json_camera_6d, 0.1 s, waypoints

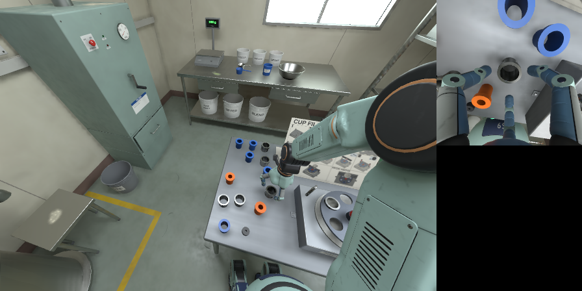R 253 196 668, -1 66 75, 88 36 -31, 71, tips 0 -43 147, 38 22 147, -38 22 147. Base. Camera 706, 0 -66 -75
{"arm": {"position": [0.253, 0.196, 0.668], "rotation": [0.478, -0.657, 0.584, 0.879, 0.362, -0.311], "gripper": 0.071, "thumb": [0.000, -0.043, 0.147], "index": [0.038, 0.022, 0.147], "middle": [-0.038, 0.022, 0.147]}, "base": [0.000, 0.000, 0.000]}

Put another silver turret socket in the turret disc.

{"arm": {"position": [0.253, 0.202, 0.675], "rotation": [0.478, -0.657, 0.583, 0.879, 0.362, -0.312], "gripper": 0.071, "thumb": [0.000, -0.043, 0.147], "index": [0.038, 0.022, 0.147], "middle": [-0.038, 0.022, 0.147]}, "base": [0.000, 0.000, -0.001]}
